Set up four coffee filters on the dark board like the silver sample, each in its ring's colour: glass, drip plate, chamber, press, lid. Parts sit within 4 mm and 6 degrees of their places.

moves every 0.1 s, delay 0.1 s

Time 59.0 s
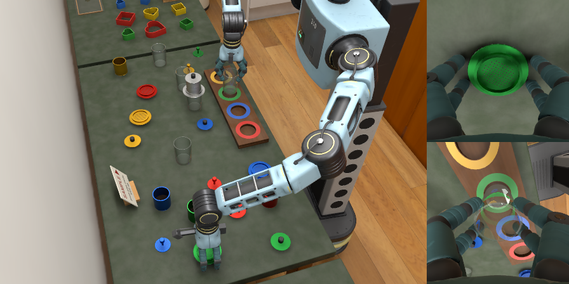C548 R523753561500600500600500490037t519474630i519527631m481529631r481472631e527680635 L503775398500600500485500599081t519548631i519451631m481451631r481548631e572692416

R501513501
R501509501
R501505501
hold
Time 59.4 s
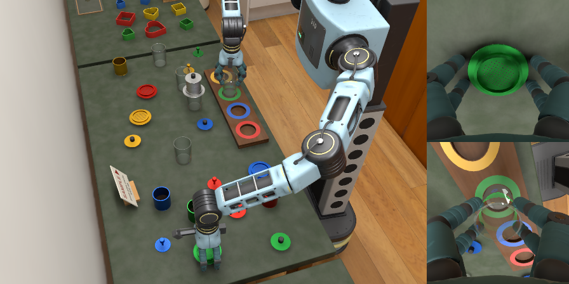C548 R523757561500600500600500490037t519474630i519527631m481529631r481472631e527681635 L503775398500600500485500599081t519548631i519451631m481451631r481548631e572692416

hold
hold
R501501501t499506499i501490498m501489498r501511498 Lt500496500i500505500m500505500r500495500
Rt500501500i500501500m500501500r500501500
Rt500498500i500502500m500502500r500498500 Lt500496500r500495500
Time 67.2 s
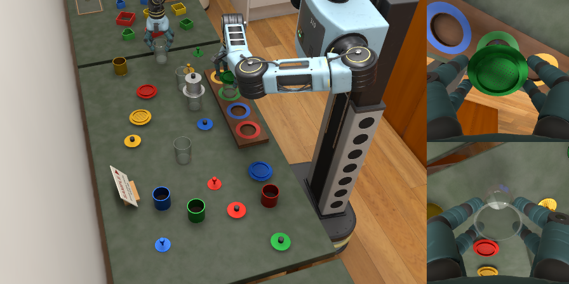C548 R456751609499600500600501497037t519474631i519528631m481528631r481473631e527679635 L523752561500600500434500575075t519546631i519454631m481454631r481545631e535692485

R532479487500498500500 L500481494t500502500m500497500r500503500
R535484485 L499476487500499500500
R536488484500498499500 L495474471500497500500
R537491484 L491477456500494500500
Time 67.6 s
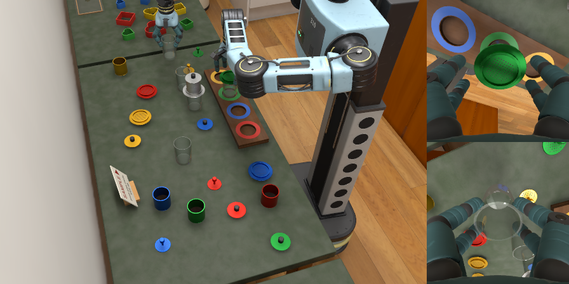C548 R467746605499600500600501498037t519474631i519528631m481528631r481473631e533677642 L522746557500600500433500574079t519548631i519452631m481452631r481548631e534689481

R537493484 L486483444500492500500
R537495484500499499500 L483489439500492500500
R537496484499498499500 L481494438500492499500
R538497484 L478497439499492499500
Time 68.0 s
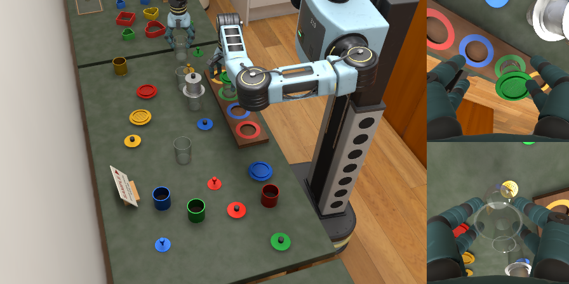C548 R479744600499600500600501500037t519474631i519528631m481528631r481473631e539677647 L516741538500600501427499568079t519548631i519452631m481452631r481548631e535687463

R538498485 L476500439499491500500
R538499485500499500500 L474502440499491500500
R538500484500498500500 L472503441499491500500
R538501484 L471504442499492500500
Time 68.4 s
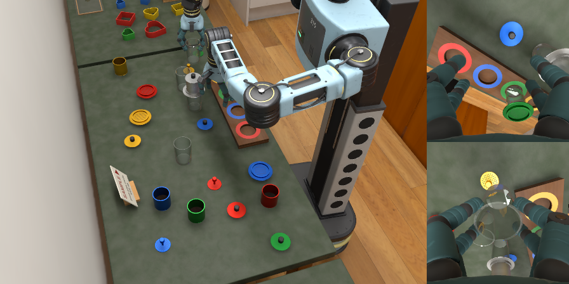C548 R491744595499600500600501501037t519474631i519528631m481528631r481473631e543677650 L508741518500600500420500560079t519548631i519452631m481452631r481548631e540686449

R537502484 L469505443500492500500
R537502484500499499500 L467505444500492500500
R537503484500499499500 L465507446500491500500
R537505484500498499500 L464508447499491501500
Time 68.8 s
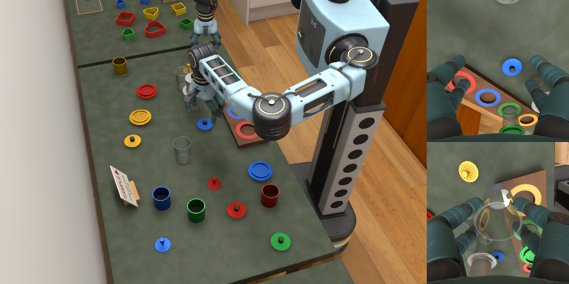C548 R503745590499600500600501503037t519474631i519528631m481528631r481473631e547678652 L496743500501600501415500552079t519548631i519452631m481452631r481548631e545686440

R536508485 L464511451499492501500
R534510486 L466513456499492501500
R526511490500499499500 L474515468500493501500
R517511493e497500499 L483514479500494501500
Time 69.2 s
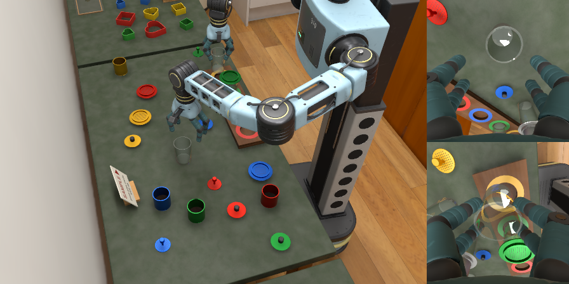C548 R514748586500600500600500504037t519474631i519528631m481528631r481473631e548679653 L485747485501600500410500544079t519548631i519452631m481452631r481548631e546687438

L491510490
R504504498499499500500
hold
hold
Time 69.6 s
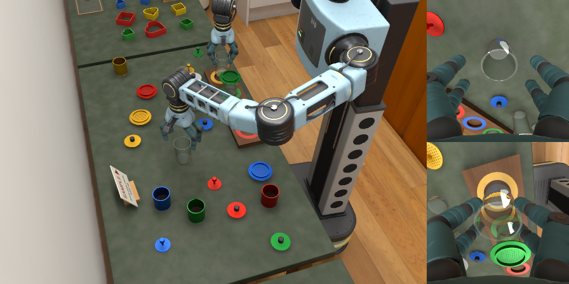C548 R516750585500600500600500505037t519474631i519528631m481528631r481473631e547679653 L482750482500600500409500541079t519548631i519452631m481452631r481548631e546688439

R501499500500500500500
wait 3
R500499500
hold
hold
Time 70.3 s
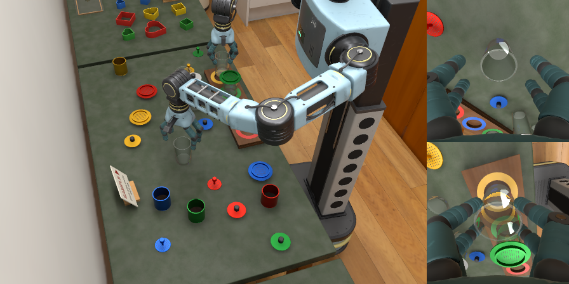C548 R515750585500600500600500505037t519474631i519528631m481528631r481473631e547679653 L482750483500600500409500541079t519548631i519452631m481452631r481548631e546688439

hold
R501504500 L501511501t500496500i500504500m500504500r500495500
R501510500 L501522502
R500514500 L501526502t500496500i500505500
R501515499 L501523501t500496500i500505500m500504500r500495500
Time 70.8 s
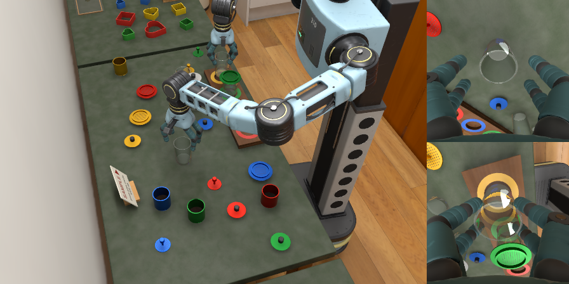C548 R515753585500600500600500505037t519474631i519528631m481528631r481473631e547680652 L482754483500600500409500541073t519545631i519455631m481455631r481544631e545690440

R501512499 L501516500t500496500i500505500m500504500r500495500
R502509499 L502510499t500496500i500505500m500504500r500495500
Lt500496500i500505500m500504500r500495500
R501502500 Lt500495500i500505500m500504500r500495500
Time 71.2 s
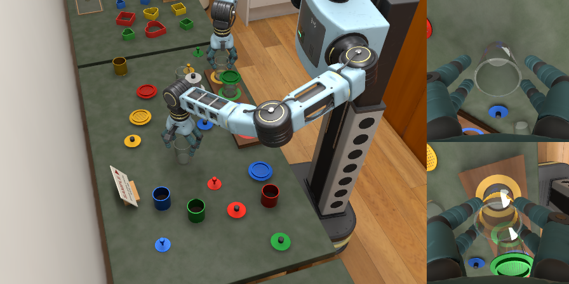C548 R515757585500600500600500505037t519474631i519528631m481528631r481473631e546681652 L482760483500600500409500541063t519540631i519461631m481459631r481539631e545692441

Lt500495500i500505500m500504500r500495500
Lt500495500i500505500m500504500r500495500
Lt500495500i500505500m500505500r500495500
Lt500495500i500505500m500505500r500495500
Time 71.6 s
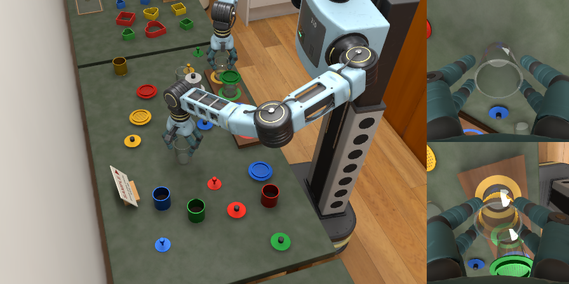C548 R515757585500600500600500505037t519474631i519528631m481528631r481473631e546681652 L482760483500600500409500541052t519534631i519466631m481463631r481534631e545692441

Lt500495500i500505500m500505500r500495500
Lt500495500i500505500m500505500r500495500
Rt500510497i501483495m501483495r501516495 Lt500494500i500505500m500505500r500498500
R501500499t500504499i500493499m500493499r500507499 Lt500500499i500501500m500506500r500500499
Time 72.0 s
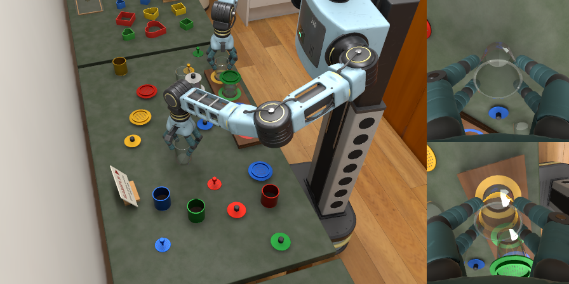C548 R515757585500600500600500505037t519474631i519528631m481528631r481473631e546681652 L482760483500600500409500541043t519529631i519470631m481469632r481529631e545692441

Rt500499500i500501500m500501500r500499500 Lm500506500r500501500
Rt500497500i500503500m500503500r500497500 Lt500494499i500507499m500506499r500493499
Rt500496500i500504500m500504500r500496500 Lt500488498i500514497m500512497r500484497
R501496500t500486500i500513500m500513500r500487500 Lt500484496i500521494m500519494r500477494
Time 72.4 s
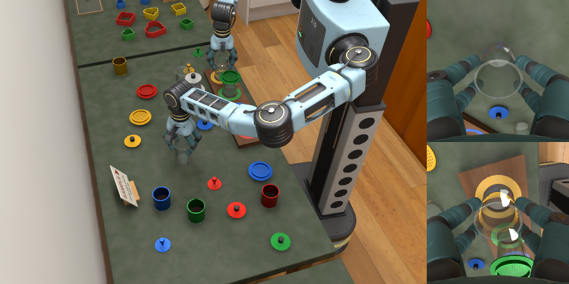C548 R515757585500600500600500505043t519471631i519530631m481531631r481470631e546681652 L482760483500600500409500541041t519528631i519471631m481471632r481529631e545692441

R501490500i500513500 L501499500t500487497i500519495m500518495r500481495
R501484500t500492500i500508500m500507500r500492500 L501498500t500491498i500515496m500514496r500487496
R499480499 L502497500
R493475497 L508492503
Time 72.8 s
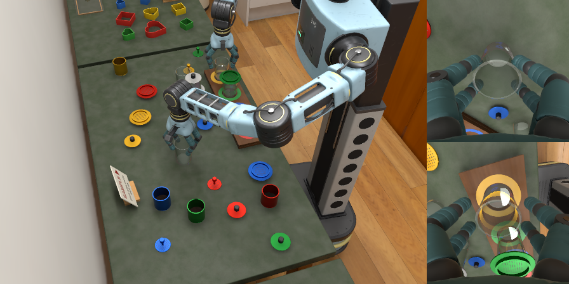C548 R515754585500600500600500505066t519459631i519541631m481541631r481459631e547680652 L482760483500600500409500541039t519526631i519471631m481472631r481527631e545692441

R485471494 L518487508
R476472491 L532482516500498500500
R469477489500499500500e478489485 L546481523500497500500t499490497i500516495m500515496r500485496e505496490
R465483488 L555482529500495500500t499489497i500518495m500517495r500483496e509498486
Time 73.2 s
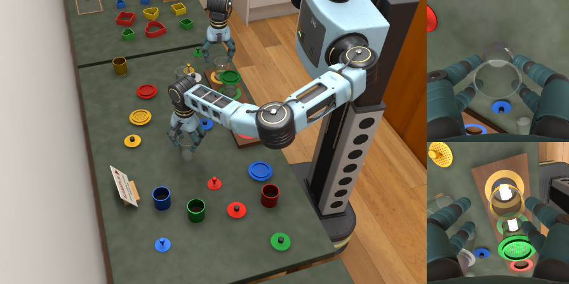C548 R509745583500600500600500505066t519459631i519541631m481541631r481459631e543677650 L489756487499600500409499540039t519526631i519472631m481472631r481527631e548691437

R462488488 L560483531500495499500t499487497i500520494m500519495r500481495e508498488
R461492487 L562485532500495499500i500521494m500520494r500480494
R460495487500499501500 L563486532500495499500
R460500487e475496476 L563488532500495499500
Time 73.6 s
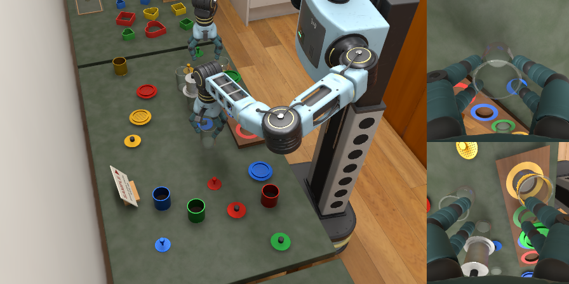C548 R496741579501600500600499506066t519459631i519541631m481541631r481459631e534676643 L508751497499600500406499535038t519526631i519472631m481472631r481527631e550690433

R461504487e476498475 L563490532500495499500
R464512488e477501474 L560494531500495499500
R469521490 L556498529501495499500
R479523494 L544504522501495499500
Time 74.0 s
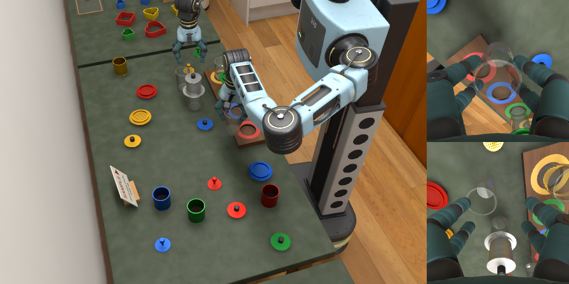C548 R483744575501600500600499507066t519459631i519541631m481541631r481459631e527676635 L527748508499600500405499530038t519526631i519472631m481472631r481527631e549691435

R489521496500499501500 L530508515
R496514499 L517508508500498499500
L509505504500499499500
R501502500
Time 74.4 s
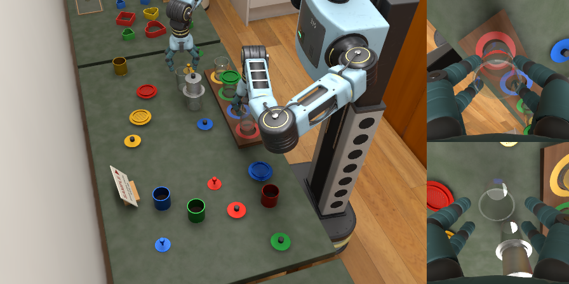C548 R479750573501600500600499508066t519459631i519541631m481541631r481459631e525678632 L537750513499600500403499526038t519526631i519472631m481472631r481527631e548694437

L502500500
hold
hold
R501511500t500506501i500495500m500495500r500505500 L501505499
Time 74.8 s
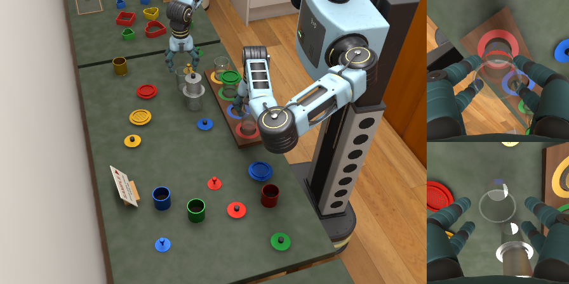C548 R479750573500600500600500508066t519459631i519541631m481541631r481459631e525678633 L537750513500600500403500526038t519526631i519472631m481472631r481527631e548694438

R501521500 L500510499
R501526500t500505500i500495500m500495500 L500514499
R501522500t500505500i500495500m500495500r500505500 L500515499
R501515500t500505500i500495500m500495500r500505500 L501513499
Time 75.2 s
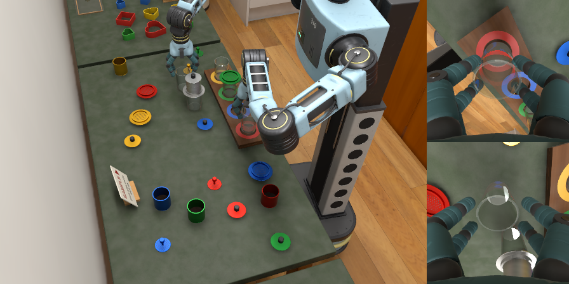C548 R479758574500600500600500508054t519466631i519536631m481536631r481464631e524681631 L537754513500600500403500526038t519526631i519472631m481472631r481527631e548696438

R501509499t500505500i500495500m500495500r500505500 L502510499
Rt500505500i500495500m500495500r500505500
Rt500505500i500495500m500495500r500505500 L501502500
Rt500502500i500495500m500495500r500505500
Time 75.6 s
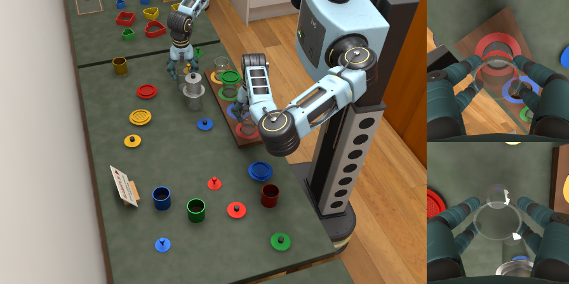C548 R479760574500600500600500508043t519471631i519531631m481531631r481470631e524682631 L537757513500600500403500526038t519526631i519472631m481472631r481527631e549697438

Rt500499500i500495500m500499500r500506500
Rt500503499i500496499m500496499r500503499
Rt500509498i500489498m500489498r500511498
R502493500t500514496i500482495m500481495r500518495 Lt500493499i500511498m500510498r500490498
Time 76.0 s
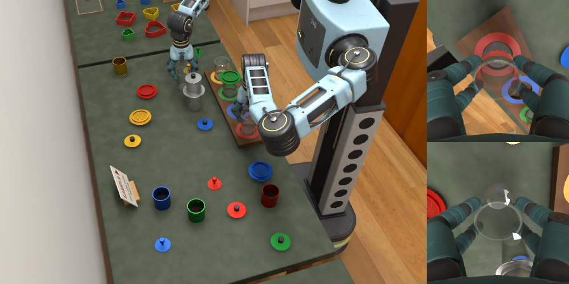C548 R479760573500600500600500508040t519472631i519529631m481529631r481471631e524682631 L537757513500600500403500526038t519526631i519472631m481472631r481527631e549697438

R504482500t500514496i500479494m500479494r500521494 L501500499t500499500i500499500m500499500r500499500
R511467498m500479494 Lt500502500i500498500m500498500r500502500
R520455495500501500500 Lt500504500i500496500m500496500r500504500
R529448491r500519494 L502497499t500511500i500491500m500491500r500510500
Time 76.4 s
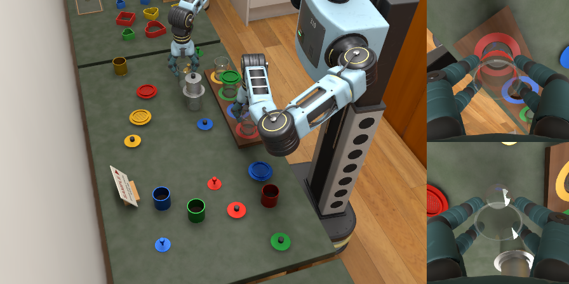C548 R482752573500600500600500508038t519474630i519528631m481529631r481473631e526679634 L537757513500600500403500526044t519529631i519469631m481469631r481529631e549697438

R537447487e508479509 L502492500t500524499i500478499m500478499r500523499
R543450483 L501486499t500518500i500484500m500483500r500518500
R546453480 L500480497t500509500m500490500r500511500
R548457476501501499500 L497479488i500498500
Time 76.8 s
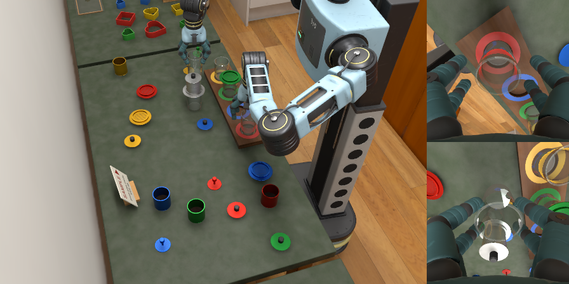C548 R494735568499600500600501507038t519474630i519529631m481529631r481473631e529672637 L537754513500600500403500526081t519549631i519452631m481452631r481548631e549696437

R549460473 L494480476
R549463469 L493487464500501500500
R549467465 L494495457
R549474460500501499500 L498504454
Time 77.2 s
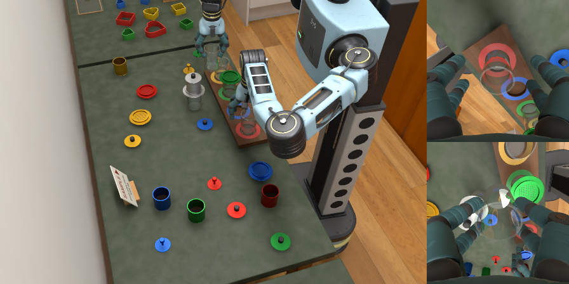C548 R510723559499600500600501506038t519474630i519529631m481529631r481473631e527667633 L535749503500600500404500526081t519548631i519452631m481451631r481549631e554692429

R549484456 L502510453
R545501456e479489459 L506514454499501500500
R539520458e479497457 L509516455
R530539465e481507460 L513517458
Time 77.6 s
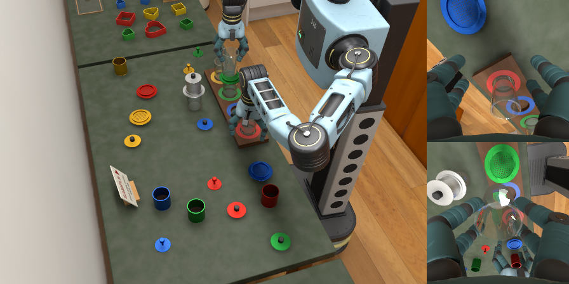C548 R524721545499600501600501505038t519474630i519529631m481529631r481473631e520663620 L536753488500600500404500527081t519548631i519452631m481451631r481549631e568691418

R521552474 L516519460500501500500
R514558483499501500500 L520521463
R509559490 L522524466
R506552495 L520524473499501500500
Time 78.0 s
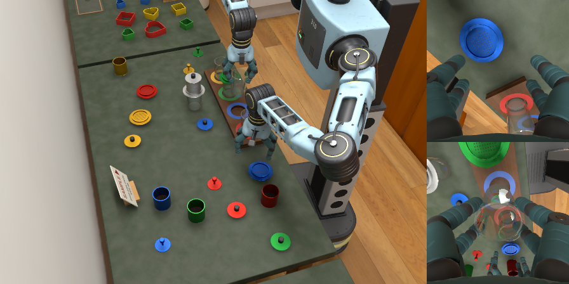C548 R529739537500600501600500504038t519474630i519529631m481529631r481473631e515669611 L541760474500600501404500528081t519548631i519452631m481451631r481549631e583690412

R503540498 L515521482
R502526500 L509515490
R501513501
L502503499
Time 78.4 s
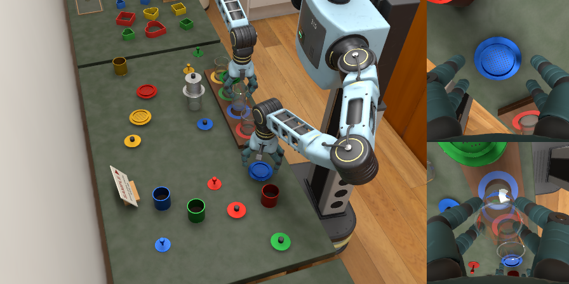C548 R530750537500600500600500504038t519474630i519529631m481529631r481473631e514675609 L545766469500600500404500529081t519548631i519452631m481451631r481549631e588690410

hold
L501500501
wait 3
R501500501 L500499502
R501500502
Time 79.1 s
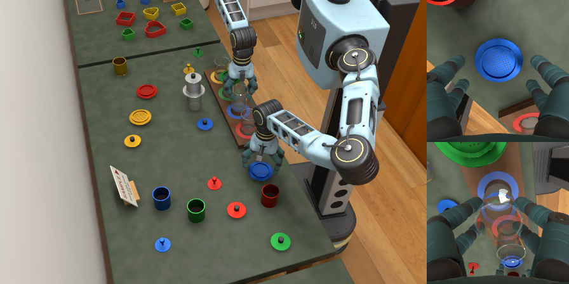C548 R530750537500600500600500504038t519474630i519529631m481529631r481473631e514675609 L545766469500600500404500529081t519548631i519452631m481451631r481549631e588690410

L500500502
hold
hold
hold
R501505501 L501510501
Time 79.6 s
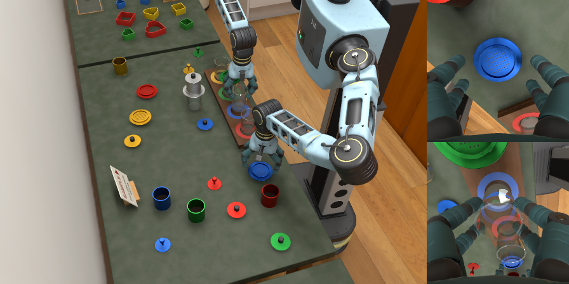C548 R530751537500600500600500504038t519474630i519529631m481529631r481473631e514675609 L545766470500600500404500529081t519548631i519452631m481451631r481549631e588690410

R501510501 L501519500
R501514501 L501523500e493505503
R501515501 L501520500
R501512501 L501514501
